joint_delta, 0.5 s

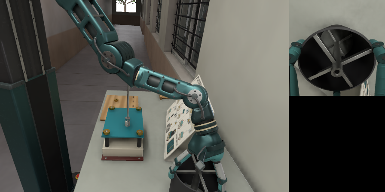R joints 11 34 48 -26 -50 -137, 599 -136 140, -1 0 -100, -74 68 1, 144, tips 0 -80 153, 70 40 153, -70 41 152. Torso joints 809. Base. Camera 512 -562 586, -20 88 -44, 97 25 6

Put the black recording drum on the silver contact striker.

R497482671544365420485t500539503i449470501m550469502 B500500500
